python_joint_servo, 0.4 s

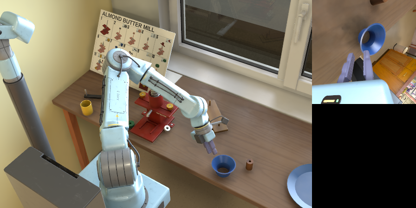R joints -43 73 -69 128 55 39 120, 427 -143 80, -14 -53 -83, -22 -80 55, 23. Torso joints 498. Camera -475 -620 1295, 56 46 -68, 58 -81 -7
arm.servo_j([-0.747, 1.272, -1.202, 2.226, 0.960, 0.689, 2.090])
arm.gripper.move(0.023)
torso.move(0.498)

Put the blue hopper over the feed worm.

arm.servo_j([-0.698, 1.294, -1.145, 2.223, 1.055, 0.632, 2.045])
